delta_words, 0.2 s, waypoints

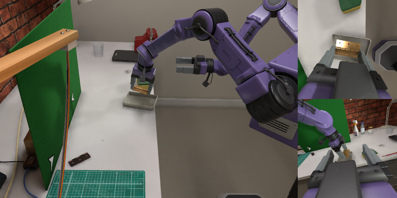R 156 482 1083, -100 3 7, 7 2 100, 94. L -15 595 1050, -11 97 23, 95 17 -26, 74. Camera 673, 2 53 85, 100 -4 0

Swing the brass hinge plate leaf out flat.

R right 0 L right 3 down 38 tipnear 5 ccw 3 tipright 9 close 10
